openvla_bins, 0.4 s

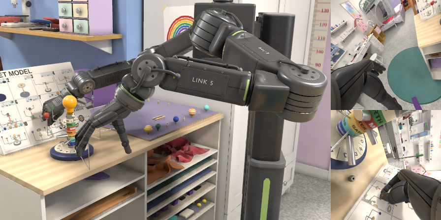R -433 49 1451, -44 71 56, -63 20 -75, 0, tips 12 34 104, 15 43 105, 5 37 60, -8 34 53, -18 33 48. L -130 84 831, -2 96 27, 100 1 4, 81, tips 13 10 103, 18 -89 104, 3 -90 105, -11 -90 102, -24 -88 86. Base. Camera 525, 2 -96 -27

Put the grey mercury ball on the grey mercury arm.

135 128 126 112 152 119 45 128 113 129 126 145 129 128 128 131 128 128 129 128 128 129 128 128 128 128 128 128 255 128 128 128 128 128 128 128 128 128 128 128 128 128 128 128 128 128 128
